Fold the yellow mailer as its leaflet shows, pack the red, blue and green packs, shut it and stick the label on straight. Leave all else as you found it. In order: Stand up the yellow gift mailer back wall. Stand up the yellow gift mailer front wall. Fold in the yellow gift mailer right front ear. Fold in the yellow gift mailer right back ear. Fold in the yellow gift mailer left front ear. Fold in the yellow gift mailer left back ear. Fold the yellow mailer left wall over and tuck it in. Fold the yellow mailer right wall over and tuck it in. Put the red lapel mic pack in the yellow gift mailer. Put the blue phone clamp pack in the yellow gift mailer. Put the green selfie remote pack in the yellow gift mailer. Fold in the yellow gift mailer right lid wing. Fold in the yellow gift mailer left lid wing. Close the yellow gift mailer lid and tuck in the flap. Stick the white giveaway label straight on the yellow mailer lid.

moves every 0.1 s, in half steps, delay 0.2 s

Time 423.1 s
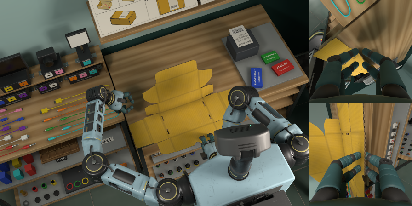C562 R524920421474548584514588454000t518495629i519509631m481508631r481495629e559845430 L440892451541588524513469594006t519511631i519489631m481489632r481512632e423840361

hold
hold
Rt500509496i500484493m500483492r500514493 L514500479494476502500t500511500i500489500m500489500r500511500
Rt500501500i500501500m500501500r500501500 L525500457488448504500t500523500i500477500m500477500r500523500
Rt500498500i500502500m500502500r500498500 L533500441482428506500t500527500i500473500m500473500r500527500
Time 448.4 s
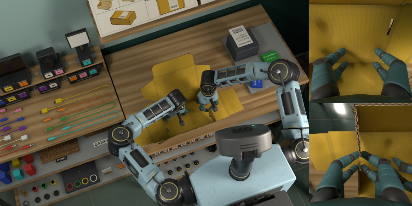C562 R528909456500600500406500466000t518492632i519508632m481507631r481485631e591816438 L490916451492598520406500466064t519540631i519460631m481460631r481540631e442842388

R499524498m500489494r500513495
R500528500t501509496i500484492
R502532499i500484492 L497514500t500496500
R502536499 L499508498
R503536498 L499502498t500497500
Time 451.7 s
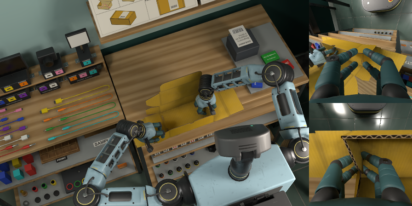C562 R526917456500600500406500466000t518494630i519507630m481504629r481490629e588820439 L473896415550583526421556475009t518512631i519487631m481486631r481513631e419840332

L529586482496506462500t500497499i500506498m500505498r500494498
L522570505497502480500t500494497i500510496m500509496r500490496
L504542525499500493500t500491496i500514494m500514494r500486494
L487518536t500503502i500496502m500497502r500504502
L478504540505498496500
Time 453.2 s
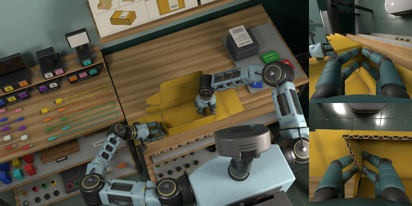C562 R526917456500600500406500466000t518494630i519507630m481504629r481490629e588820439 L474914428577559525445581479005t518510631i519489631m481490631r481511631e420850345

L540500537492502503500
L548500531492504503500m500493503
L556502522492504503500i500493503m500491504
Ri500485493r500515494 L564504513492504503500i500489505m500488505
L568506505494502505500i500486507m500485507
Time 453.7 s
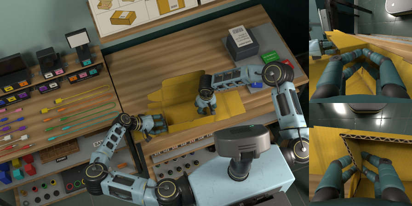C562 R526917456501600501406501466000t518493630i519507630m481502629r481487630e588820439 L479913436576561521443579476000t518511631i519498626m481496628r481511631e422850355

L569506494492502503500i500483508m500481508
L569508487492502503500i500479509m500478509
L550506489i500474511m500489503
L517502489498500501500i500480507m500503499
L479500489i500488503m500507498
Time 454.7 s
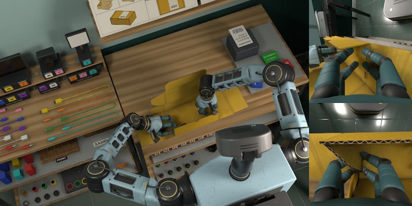C562 R527917455501600500406501465000t518491630i519506630m481502628r481487630e588820439 L485913432574564518440576474018t518511631i519476635m481488632r481512631e423849357

L416490477512494499500i500509497
L410488476513494497500i500508498
L431490483510496497500i500506498
hold
hold
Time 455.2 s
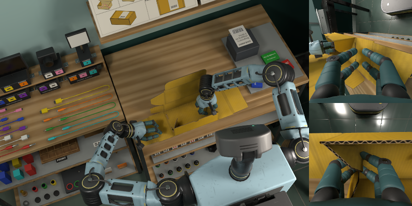C562 R527917455501600500406501465000t518491630i519506630m481502628r481487630e587820439 L468911427574562526442578478008t518511631i519486632m481489631r481512631e420848344

hold
L501500502i500501500
hold
L485500520501500502500
L460500552501498504500
L440500583502498506500
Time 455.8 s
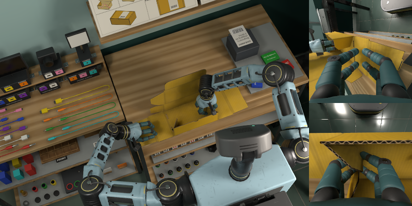C562 R527917456501600500406501466000t518491630i519506630m481502628r481487630e587820439 L465911427574561527442579479006t518511631i519489631m481489631r481512631e419847342

L431502600503496508500e520508586
L437506608503496508500
L448510612505496506500
L472510606507496505500
L498510591
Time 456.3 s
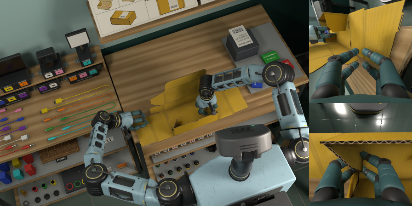C562 R527917456501600500406501466000t518491630i519506630m481502628r481487630e587820439 L454911443572563529440577480006t518511631i519489631m481489631r481512631e422849356

L526506566504496505500
L549504543
L551502516
L534502488
L515500468500500497500
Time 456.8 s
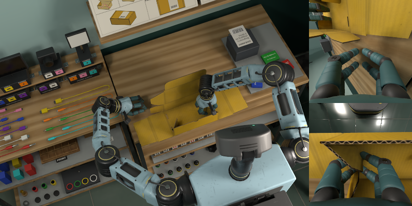C562 R527917456501600500406501466000t518491630i519506630m481502628r481487630e587820439 L454913461570564532438576481006t518511631i519489631m481489631r481512631e431853373

L507500457
L510502454498502491500
L515504455497504490500
L521504458497504487500
L526502462497504487500
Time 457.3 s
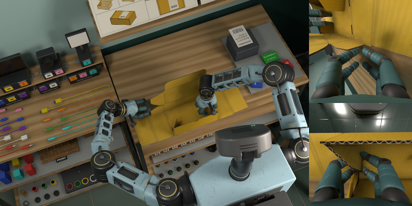C562 R527917456501600500406501466000t518491630i519506630m481502628r481487630e587820439 L459913455570563532439577481006t518511631i519489631m481489631r481512631e427852366

L530502464497504490500
L534502466
L538502468500500500500
L542500472502500503500
L543500477504498505500i500499500
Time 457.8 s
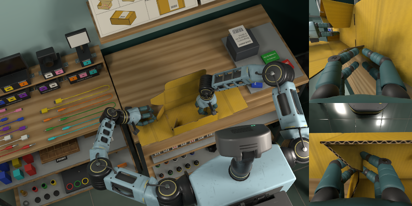C562 R527917456501600500406501466000t518491630i519506630m481502628r481487630e587820439 L465913446576558529445581481005t518511631i519489631m481489631r481512631e424853360

L545502483504498505500
L547502489502498506500i500498500
L548502496502498506500
L548500503502498506500
L549502510502498506500e504490518
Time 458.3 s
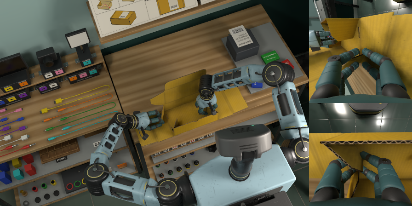C562 R527917456501600500406501466000t518491630i519506630m481502628r481487630e587820439 L474914442573560532443580482005t518511631i519489631m481490631r481512631e422851355

L546502520503498508500m500495503e508490529
L542502528502498506500i500501500m500493504e511492537
L537502537502498506500m500490505
L526500543502498506500m500490504
L515500539
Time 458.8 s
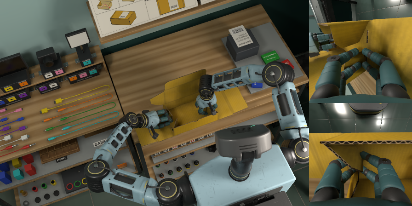C562 R527917456501600500406501466000t518491630i519506630m481502628r481487631e587820439 L483914444570563535439577482006t518511631i519489631m481494629r481512631e423849358

Lm500494502
L491500505m500496501
L469500489499502498500m500498500
L448498480
L437498475496502498500m500501499
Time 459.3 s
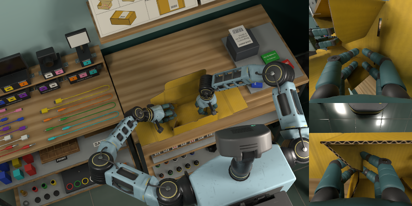C562 R527917456501600500406501466000t518491630i519506630m481502628r481487630e587820439 L487914450568564536437576482005t518511631i519489631m481485633r481512631e426849364

R499514498 L435496475495502497500m500502499
R499508498504502505500 L435496475492504496500m500503499
R499500498507502505500 L431492470492504493500m500503499
R499494498509500505500 L423486461491506492500m500503499
R500492497508500504500 L430470450493504491500
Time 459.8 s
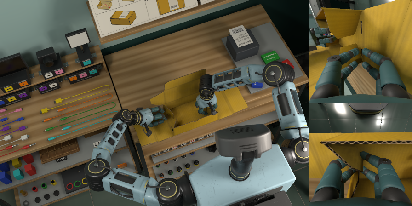C562 R527917456501600501406501466000t518491630i519506630m481502628r481487631e588820439 L474913445570564533439577481005t518511631i519489631m481486632r481512631e423849358

L452448439494502492500
L477428432498498497500
R503498498 L494416428499496498500
R503502498 L503428442
R502508499504500502500 L506456465
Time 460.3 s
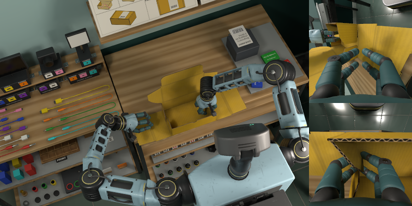C562 R526916455498600505406500466000t518492631i519507630m481502628r481487631e589817438 L461905434573561529442579478005t518511631i519489631m481488631r481512631e420846346

R502514499507500502500 L506482485
R503520500508500504500
R504518499507500502500
hold
hold
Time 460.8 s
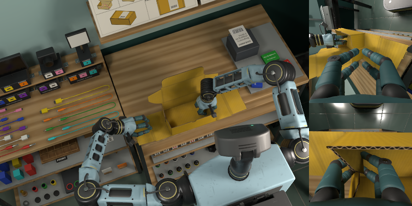C562 R526916455497600508406500466000t518492630i519507630m481503628r481487631e588816438 L461896427573561530443579477005t518511631i519489631m481488631r481512631e419843336

hold
hold
hold
Lt500503501i500497502m500498501r500502501
Lt500516504i500484505m500485504r500515504
Lt500532504i500467504m500465504r500535504
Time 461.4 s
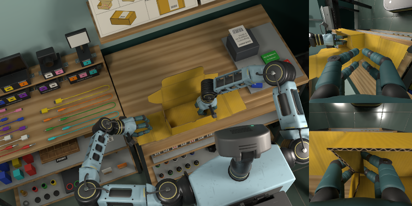C562 R526917455497600509406500466000t518493630i519507630m481503628r481487631e588816438 L461896427573561529443579477005t518511631i519489631m481488631r481512631e419843337

Lt500544501i500458502m500460502r500540502
Lt500535497i500462497m500460497r500540497
Lt500524495i500471495m500472495r500528495
Lt500512496
hold
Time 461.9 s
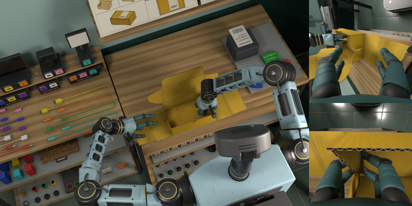C562 R526917455497600509406500466000t518493630i519507630m481503628r481487631e588816438 L461896427573561529443579477087t518554635i519450636m481450635r481550635e419843337

hold
L511516471507478489500t500488500i500511500m500511500r500489500
L520532441515454478500t500488500i500512500
L526544416522438470500t500489499m500511499r500489499
L529544414524434469500t500490499i500509499m500509499r500491499
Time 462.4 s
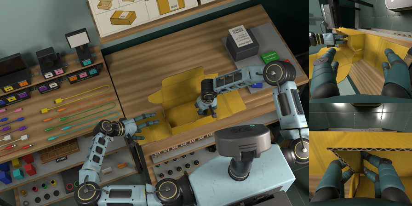C562 R526917455497600508406500466000t518493630i519507630m481503628r481487631e588816438 L462897425573558535447581476103t518559632i519439632m481439632r481561632e419843335

L523548426523432471500t500494500i500510499m500510499r500490499
Re493504501 L517554441520432480500t500494500i500509499m500504500r500496500e529506421
L509554460514440486500t500496500i500504500m500505500r500495500
L509548475511452491500i500502500e516534472
L509544485508460494500t500494500i500508500m500510500r500490500e496516508
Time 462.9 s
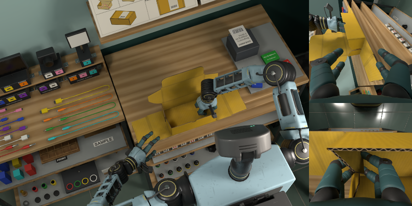C562 R526917455497600509406500466000t518493630i519507630m481503628r481487631e588816438 L466907410554534577479594473076t518546631i519454631m481452631r481548631e424841309

L507544489508458497500t500498500i500503500m500502500r500498500
L501554492508448497500t500501500i500501500
L497568492507436499500t500502500i500498500m500498500r500502500e466536638
L493576495504434499500i500498500e481566644
L497576500503436500500e502592623
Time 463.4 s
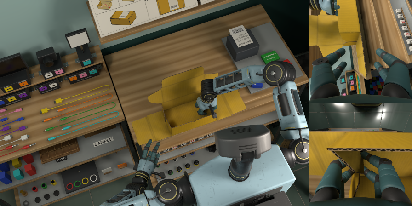C562 R526917455497600509406500466000t518493630i519507630m481503628r481487631e588816438 L467916407527524593494597476069t518543631i519458631m481457631r481543631e422845313

L498570507500444500500e520598594
L499566511500448500500e532598569
L500562516497452500500e539592553
L499556521497456500500
L491534537497468500500
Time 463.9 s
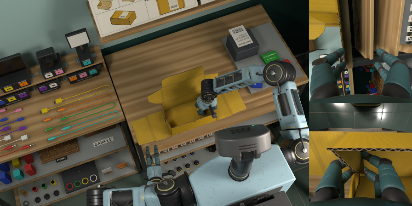C562 R526917455497600509406500466000t518493630i519507630m481503628r481487631e588816438 L465932408485523596504597477071t518544631i519457631m481456631r481544631e422862338

L484506551
L479474545
L479454525499500498500
L475440504496500498500
L473436495493504498500
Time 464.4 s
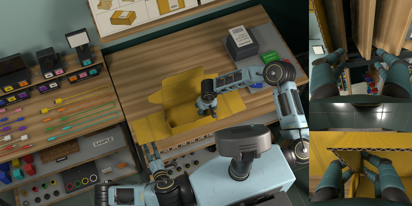C562 R526917455497600509406500466000t518493630i519507630m481503628r481487631e588816438 L461936416468525592508597477071t518544631i519457631m481456631r481544631e427871345

L473432495493522498500i500499500
L474430500494540499500
L480430503494554499500
L488430507494562499500i500497500
L499434511494566499500
